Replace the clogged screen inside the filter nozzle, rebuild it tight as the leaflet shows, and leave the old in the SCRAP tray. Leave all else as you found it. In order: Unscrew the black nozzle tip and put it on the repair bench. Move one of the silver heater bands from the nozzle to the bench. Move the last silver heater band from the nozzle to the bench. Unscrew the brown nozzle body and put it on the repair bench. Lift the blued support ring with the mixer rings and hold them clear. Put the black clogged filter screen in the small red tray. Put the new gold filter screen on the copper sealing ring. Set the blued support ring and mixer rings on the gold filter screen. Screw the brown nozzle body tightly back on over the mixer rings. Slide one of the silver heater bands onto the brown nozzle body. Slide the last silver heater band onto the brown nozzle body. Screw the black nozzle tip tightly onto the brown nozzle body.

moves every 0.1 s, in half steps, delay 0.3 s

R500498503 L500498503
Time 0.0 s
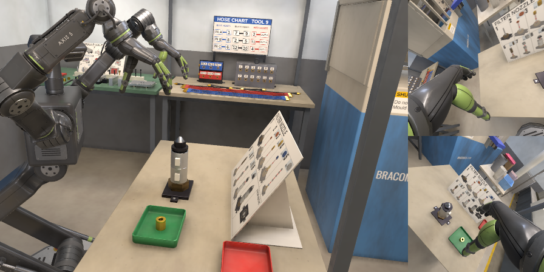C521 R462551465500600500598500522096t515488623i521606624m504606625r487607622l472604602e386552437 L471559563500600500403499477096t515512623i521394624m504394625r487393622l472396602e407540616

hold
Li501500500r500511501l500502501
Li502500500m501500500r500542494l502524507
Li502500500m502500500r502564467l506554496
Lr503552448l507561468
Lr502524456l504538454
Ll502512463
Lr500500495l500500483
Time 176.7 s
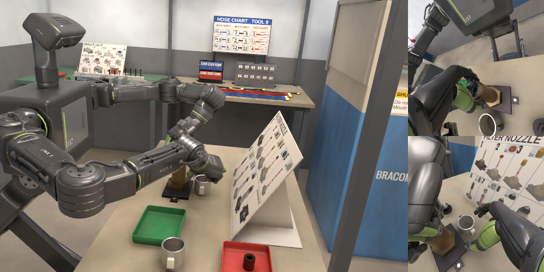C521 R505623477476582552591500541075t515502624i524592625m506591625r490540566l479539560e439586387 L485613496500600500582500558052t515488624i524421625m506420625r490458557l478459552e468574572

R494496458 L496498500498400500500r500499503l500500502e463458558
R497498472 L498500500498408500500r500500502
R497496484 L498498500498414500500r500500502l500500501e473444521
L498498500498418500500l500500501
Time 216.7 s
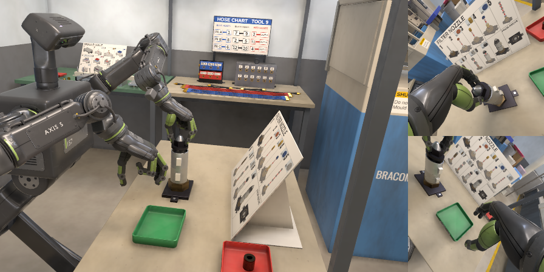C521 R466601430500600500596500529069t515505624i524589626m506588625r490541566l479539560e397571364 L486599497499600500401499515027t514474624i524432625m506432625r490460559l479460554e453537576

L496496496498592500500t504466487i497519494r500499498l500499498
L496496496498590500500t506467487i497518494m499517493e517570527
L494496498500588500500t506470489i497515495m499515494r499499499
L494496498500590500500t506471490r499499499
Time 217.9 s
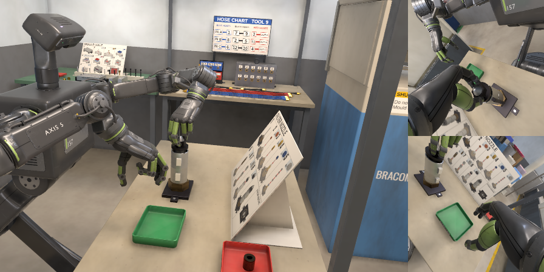C521 R466601429500600500596500529069t515505624i524589626m506588625r490541566l479539560e397572364 L486599496501600499569500572027t515475624i525433626m505433625r490457556l478458551e467569573

hold
hold
Lt501485496i498507498m500506498
Lt501500500i500499500m500501500
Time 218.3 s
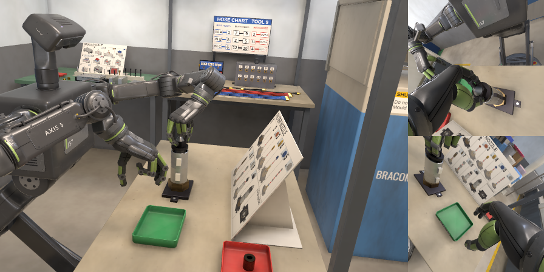C521 R466601429500600500596500529069t515505624i524589626m506588625r490541566l479539560e397572364 L486599496500600499582500557028t515476624i525433625m506434625r490457556l478458551e469569567

Lt500502500i500498500m500498500
L496496502502490500500t500503500i500496500m500496500
L496498504500452500500t500508500i500490500m500489500r500501502l500501501e488492545
L498498506500412500500m500490500r500503503l501503503
L498498506500390500500i499494500r500501505l500501504
L496498504500386500500t500501500m500498500r500501503l500501503e458472584
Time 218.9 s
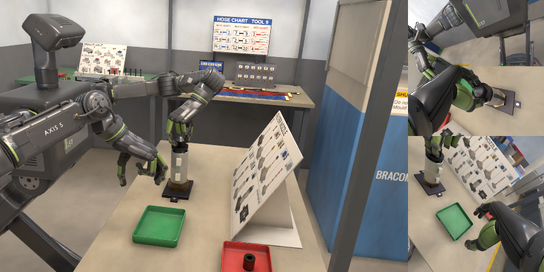C521 R466601429500600500596500529069t515505624i524589626m506588625r490541566l479539560e397572364 L485599496500600500578500562035t515481624i525430626m506431625r490457556l478458551e468569571

L496498502498394500500t500498500r500499505l500499504
L498498500498402500500r500501505l501501504e458442546
L498500500498406500500r500501505l501501504
L498498502500410498500
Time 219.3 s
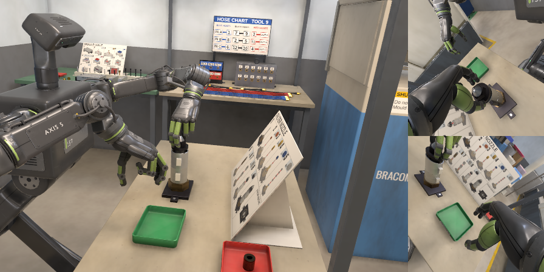C521 R466601430500600500596500529069t515505624i524589626m506588625r490541566l479539560e397571364 L485599496500600501512499599049t515486625i524422626m506422625r490459561l478460555e460563588

L498498502500412500500
L498498500500410500500e485436473
L498500500500410500500
L498498500500404500500
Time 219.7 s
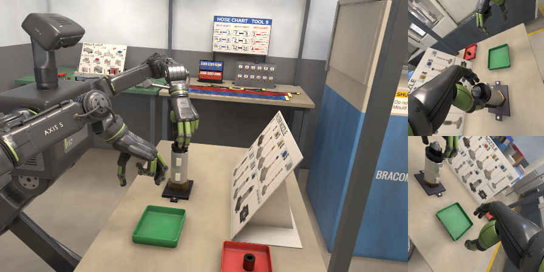C521 R466601429500600500596500529069t515505624i524589626m506588625r490541566l479539560e397571364 L485599496500600501447500585047t515484625i524422626m506422625r490460566l479461559e454550590

L498498502500394500500e500436416
L498498502500388498500
L500498502500386498500
L498498502500386500500e502466386
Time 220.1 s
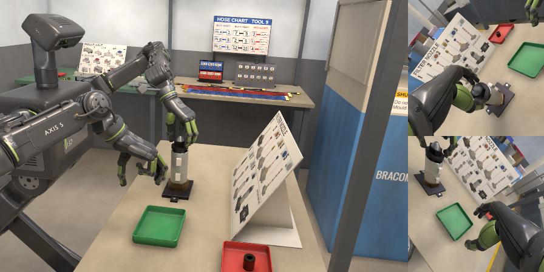C521 R466601429500600500596500529069t515505624i524589626m506588625r490541566l479539560e397572364 L485599496499600500405499532047t515484625i524422626m506422625r490460566l479461559e453537577

L498498502502386502500
L496498502502386502500e494486392
L496500502500386502500
L496498502500386500500
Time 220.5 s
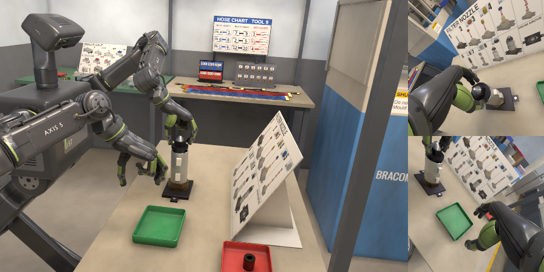C521 R466601429500600500596500529069t515505624i524589626m506588625r490541566l479539560e397571364 L486599496500600499413500451047t515484625i524422626m506422625r490460566l479461559e453530555

L498500502500386500500
L498498502500412500500e522536463
L498498502500458500500
L496498502500490500500
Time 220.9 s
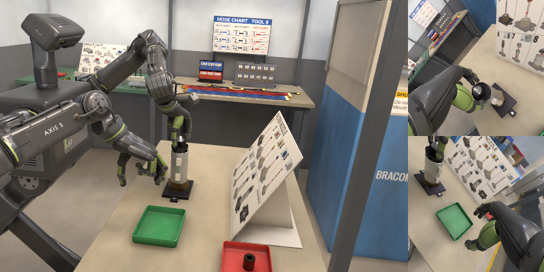C521 R466601429500600500596500529069t515505624i524589626m506588625r490541566l479539560e397571364 L485599496500600500479500402047t515484625i524422626m506422625r490460566l479461559e454533538

L496498502
hold
Lt500488500i500512500m500512500
hold
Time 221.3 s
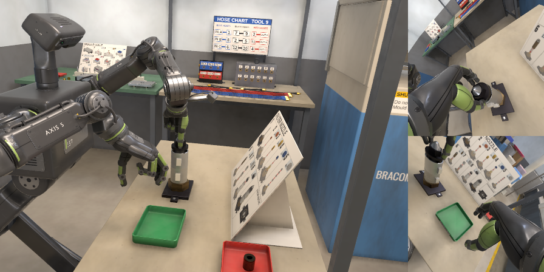C521 R466601429500600500596500529069t515505624i524589626m506588625r490541566l479539560e397571364 L485599496500600500508500400047t515484625i524422626m506422625r490460566l479461559e456535537

Lt500488500i500512500m500512500
L498498502500502500500t501493498i499503499m500503498r500500499
L498500500500528500500t502478493i499509497m500508496r500500497l500499498e492488504
L498500500500570500500t504465485i498515494m500515492l501500497e479468519
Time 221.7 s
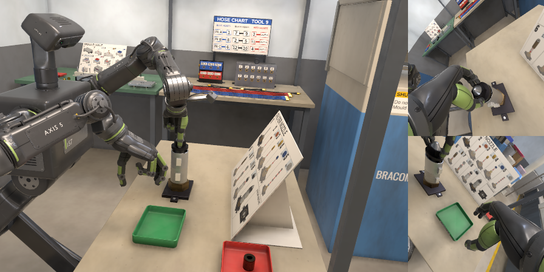C521 R466601429500600500596500529069t515505624i524589626m506588625r490541566l479539560e397571364 L485599496500600500508500400031t515477625i524431626m506430626r490460566l479461559e456535537

L498498504500600500500t503465485i498518494m500517493r500500497l501499497
L500498504500612500500t504463484i497522493m499521492r500500497l501499498
L500498504498614500500r500500497l501500498
L500498502498612500500r500500497l500500498
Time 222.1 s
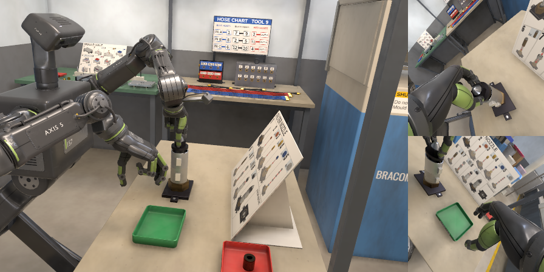C521 R466601429500600500596500529069t515505624i524589626m506588625r490541566l479539560e397571364 L485599496500600500474500403028t515474624i524431625m506430625r490460563l479461557e453531541

L500498502500612500500m501518492r500500497l500500498
L498498500500612500500t504464485i498520493m501517493l500500498e500524606
L498498500500614500500t503465486i498519494m501516494r500499497l500499498
L498498498500614500500t503466487m501516494l500499498e496550606
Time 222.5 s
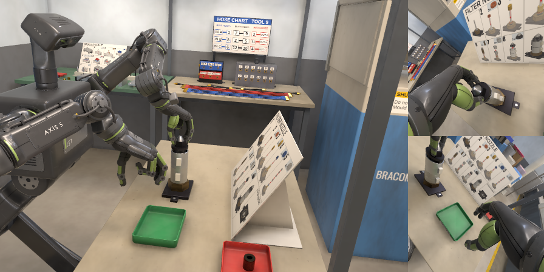C521 R466601430500600500596500529069t515505624i524589626m506588625r490541566l479539560e397571364 L485599496500600500411500454027t515474624i523432625m504432625r490460560l479460554e453531561

L498498498500608500500t503467487i498518494m501515494
L496498498498600500500t503469488i498517495r500499499l500499499
L496496498498592500500t503470489m501514494
L496496496500588500500i497516495r499498499
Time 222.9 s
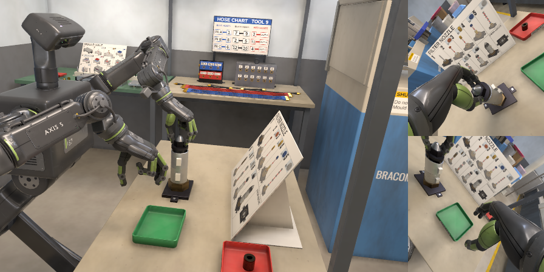C521 R466601430500600500596500529069t515505624i524589626m506588625r490541566l479539560e397572364 L486599497500600501406500535027t514474624i524432625m505432625r490459557l478459552e453541583

L496496496500588500500t504471490m500514495e521566515
L496496496500590500500
L496496498500592500500t505471490i498515496m500513495
L496496498500596502500
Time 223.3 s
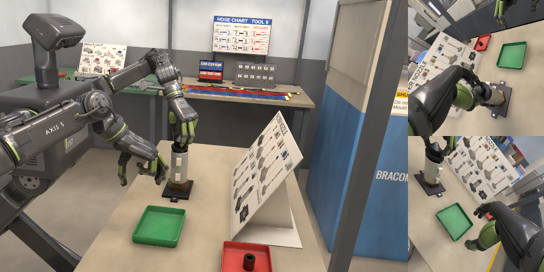C521 R466601430500600500596500529069t515505624i524589626m506588625r490541566l479539560e397571364 L486600497500600501449500586028t513475624i524432625m506432625r490458556l478458551e455555591

L494496498500604502500
L494496498500610502500e542532424
L494496498502614500500
L494496498502608500500
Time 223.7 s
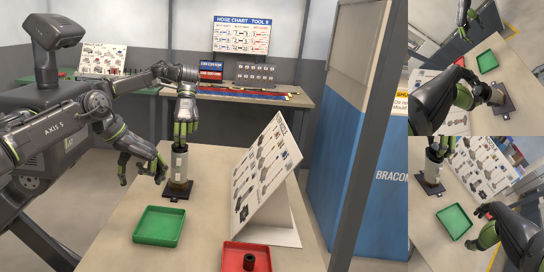C521 R466601429500600500596500529069t515505624i524589626m506588625r490541566l479539560e397571364 L486600497500600500514500599028t515475624i525432625m506432625r490457556l478458551e462566584

L494496500502570502500t502472490i497515495m500512495e520500429
L494494500502528502500
hold
hold
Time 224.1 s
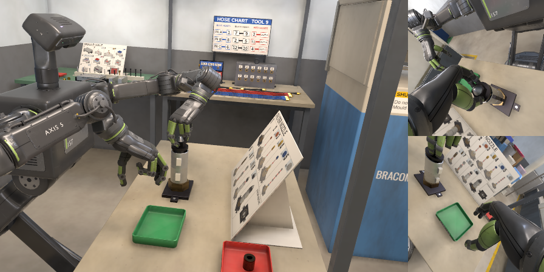C521 R466601429500600500596500529069t515505624i524589626m506588625r490541566l479539560e397571364 L486600496500600499579500561028t516475624i525432626m506433625r490457556l478458551e469569568

Lt501477493i498512497m500509497
Lt500492498i499504499m500503499
L494494502500498500500t500501500i500499500m500499500
L494496502500490500500t500503500i500497500m500497500
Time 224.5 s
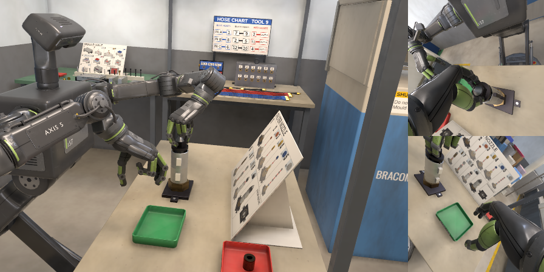C521 R466601429500600500596500529069t515505624i524589626m506588625r490541566l479539560e397571364 L486600496500600500582500557028t516475624i524432625m506433625r490457556l478458551e469569567

L496496502502452500500t500504500i500495500m500495500
L496498502502412500500t500509500i500490500m500489500r500500503l501502502e476490575
L496498504500390500500i500493500m500492500r500501504l501503503
L496498504498388500500r500502507l500502505e458472584
L498498504498394500500t500500499m501500500r500501504
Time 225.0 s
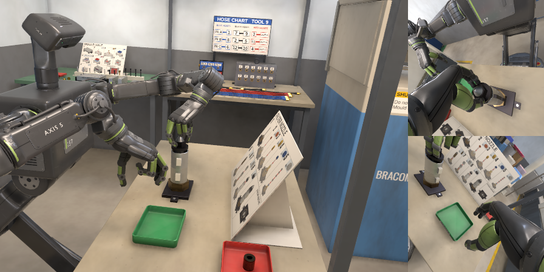C521 R466601429500600500596500529069t515505624i524589626m506588625r490541566l479539560e397571364 L486599496500600500567499575038t515481625i524428625m506428625r490457556l478458551e466568575

L498498502498400500500t500498500r500499503l500500502e458444546
L498500500498406500500r500500502l501500502
L498500500500410500500r500500502
L498500502500412500500l501500502e477436489
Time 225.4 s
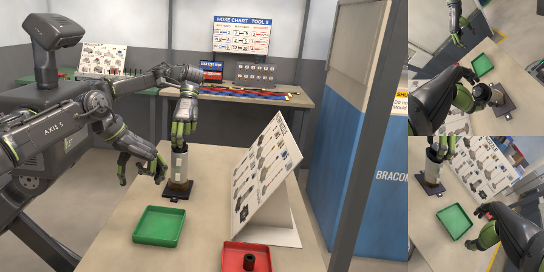C521 R466601430500600500596500529069t515505624i524589626m506588625r490541566l479539560e397571364 L485599496500600501494499600049t515486624i524422625m506422625r490459562l478461556e458560590

L498498502500412498500r500500501l500500502
L498498502500410498500r500501501
L498498502500404500500
L498498502500394500500r500501501e502438414
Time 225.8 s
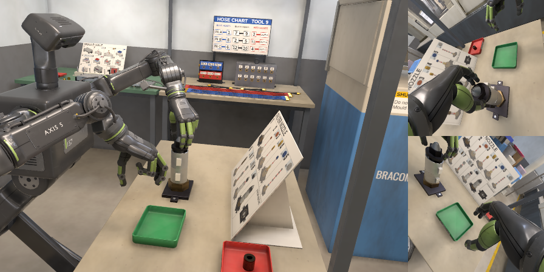C521 R466601429500600500596500529069t515505624i524589626m506588625r490541566l479539560e397572364 L486600496500600500434500575048t515485625i524422625m507422625r490459564l479461558e453546588

L498498500500388500500
L498498500500386500500e500450386
L498498502500386500500
L498498502502386500500
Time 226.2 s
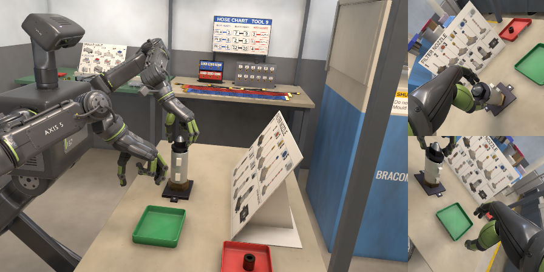C521 R466601429500600500596500529069t515505624i524589626m506588625r490541566l479539560e397571364 L485599496500600500401500511048t515485625i524422625m507422625r490460566l478461559e453534572

L496498502502386500500e496490394
L496500502500386502500
L496498502500386500500e504512420
L498500502500386500500e521536441
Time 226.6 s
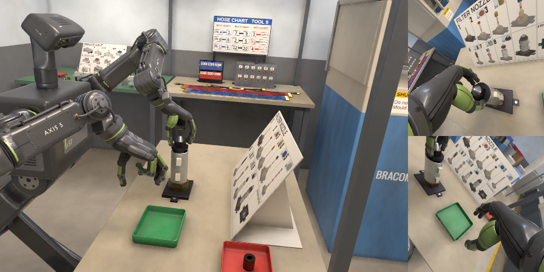C521 R466601429500600500596500529069t515505624i524589626m506588625r490541566l479539560e397571364 L486599496500600500425500434048t515485625i524422625m507422625r490460566l478461559e453530549

L498498500500412500500
L498500502500458502500
hold
hold
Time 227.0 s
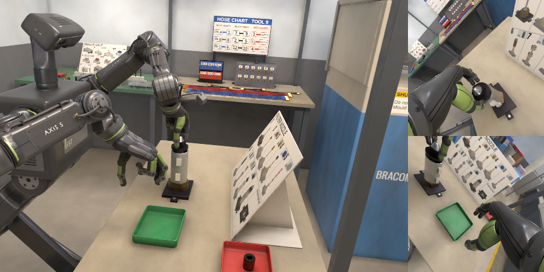C521 R466601429500600500596500529069t515505624i524589626m506588625r490541566l479539560e397571364 L486599496501600500498500400048t515485625i524422625m507422625r490460566l478461559e456535537

hold
Lt500488500i500512500m500512500
hold
Lt500488500i499512500m500511500
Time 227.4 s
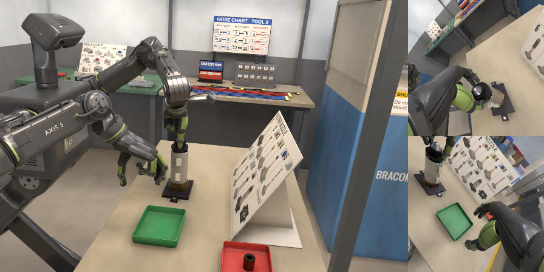C521 R466601429500600500596500529069t515505624i524589626m506588625r490541566l479539560e397571364 L485599496500600501508501400048t515485625i524422625m507422625r490460566l478461559e456535536

L498498502498510500500t500500499i499502499m500502499
L498500500498548500500t501485496i498508498m499508497r500500499l501500499e487478513
L498500500500588500500t502470490i498515495m499515494r500500497l501500497e478464531
L498498502500610500500t504460483i498521493m499520491
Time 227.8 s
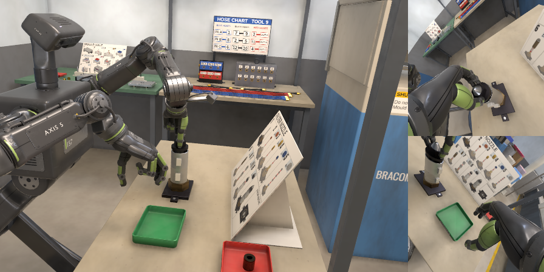C521 R466601429500600500596500529069t515505624i524589626m506588625r490541566l479539560e397571364 L485599496500600501507501400031t515477625i524432626m507430626r490460566l478461559e456535537

L498498502500614500500t504462484r500500497
L500498502498614500500t504462483i497523492m500520491r500500497l501499497
L500498500498612500500t503466486i496521493m500518493
L500498500500612500500t504463484i496522492m500519492r500500497
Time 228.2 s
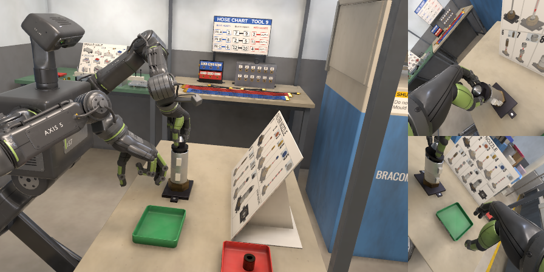C521 R465601429500600500596500529069t515505624i524589626m506588625r490541566l479539560e397571364 L485600496499600500446500416027t515474624i525432625m505432625r490460563l479461557e453530548

L498498498500614500500t504465486i496521493m500518493r500499497l500500498e500532608
L498498500500614500500t504472490i497517495m501514495l500500498
L498498500498612500500t503478493i498514496m502511496r500499497l500500498
L496498498498604500500t503480494m502510497l500499498e496558584
